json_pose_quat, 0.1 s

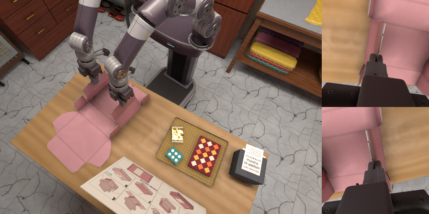R 542 -91 937, 13 -1 -99, -2 -100 1, 2. L 544 94 938, 12 1 -99, -1 -100 -1, 2. Base. Camera 724 433 1656, -34 -24 -91, -61 79 1
{"right": {"position": [0.542, -0.091, 0.937], "rotation": [0.004, 0.998, -0.008, 0.063], "gripper": 0.002}, "left": {"position": [0.544, 0.094, 0.938], "rotation": [0.007, -0.998, 0.006, -0.062], "gripper": 0.002}, "base": [0.000, 0.000, 0.000]}

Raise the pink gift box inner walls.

{"right": {"position": [0.541, -0.092, 0.939], "rotation": [-0.015, 0.998, -0.004, 0.063], "gripper": 0.042}, "left": {"position": [0.545, 0.094, 0.940], "rotation": [-0.011, -0.998, 0.001, -0.061], "gripper": 0.042}}
